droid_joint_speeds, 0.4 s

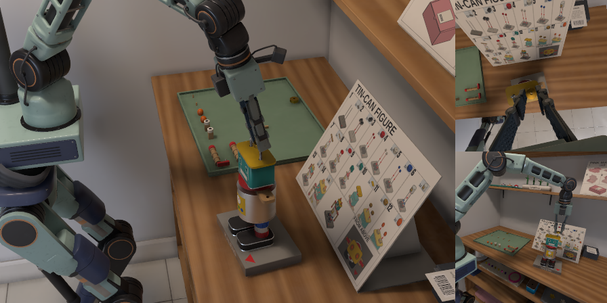R joints 41 31 -12 72 19 71 -65, 472 -414 295, 25 3 -97, 15 -99 0, 25. Torso joints 344. Base. Camera 222 -1551 1012, 14 83 -54, 98 -18 -4

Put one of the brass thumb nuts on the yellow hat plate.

[0.00, 0.01, 0.00, 0.04, 0.01, -0.05, -0.01, 1.00, 0.000, 0.000, 0.000, 0.000]
